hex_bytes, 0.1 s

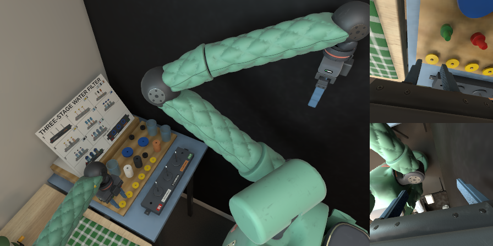R 373 536 566, 0 100 0, 51 0 86, 110. L -306 1124 494, 30 94 -16, 46 0 89, 42. Base. Camera 2059, -1 77 64, 100 2 0

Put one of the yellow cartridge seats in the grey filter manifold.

8028048018008008000008008008008008008009E5800800800
